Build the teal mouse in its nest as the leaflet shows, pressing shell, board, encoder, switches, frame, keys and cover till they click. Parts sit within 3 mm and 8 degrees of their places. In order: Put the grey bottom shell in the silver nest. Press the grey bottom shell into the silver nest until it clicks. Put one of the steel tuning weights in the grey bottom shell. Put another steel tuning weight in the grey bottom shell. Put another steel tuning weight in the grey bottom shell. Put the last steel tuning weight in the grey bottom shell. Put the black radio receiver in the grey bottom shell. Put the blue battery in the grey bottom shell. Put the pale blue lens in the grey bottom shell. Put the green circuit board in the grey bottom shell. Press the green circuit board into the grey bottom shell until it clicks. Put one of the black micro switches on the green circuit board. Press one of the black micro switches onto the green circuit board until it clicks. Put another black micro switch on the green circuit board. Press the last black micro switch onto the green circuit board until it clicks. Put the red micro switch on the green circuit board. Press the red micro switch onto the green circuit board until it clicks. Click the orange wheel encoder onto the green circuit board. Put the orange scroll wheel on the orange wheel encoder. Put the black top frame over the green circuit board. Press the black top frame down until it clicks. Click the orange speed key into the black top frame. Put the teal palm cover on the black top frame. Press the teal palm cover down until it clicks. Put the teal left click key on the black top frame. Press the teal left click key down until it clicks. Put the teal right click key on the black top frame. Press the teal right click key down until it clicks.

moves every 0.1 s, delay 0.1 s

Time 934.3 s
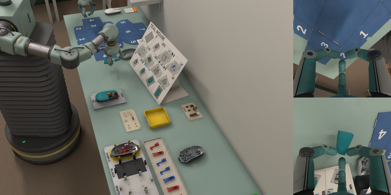C545 R455779604498599514522487597021t500479632i516510632m486508631e406728545 L402763716500600500492500400018t500517633i515492632m485492633e348702762

R513497423500491500500
R514498422500491500500
R514499422500491500500
R514499422500491500500
R514499423500491500500
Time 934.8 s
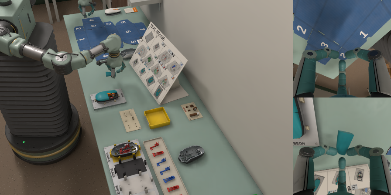C545 R461778573496599514510487599021t500479632i516510632m486508631e401723529 L402763716500600500492500400018t500517633i515492632m485492633e348702762

R513499428500492500500
R511499436500493500500
R508502448499494500500
R506507462
R503511477499497499500
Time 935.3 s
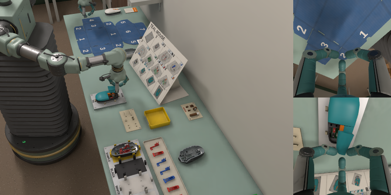C545 R466779546494599513499486599021t500479632i516510632m486508631e399720526 L402763716500600500492500400018t500517633i515492632m485492633e348702762

R501512488
R499509495
Ri498496498
hold
hold
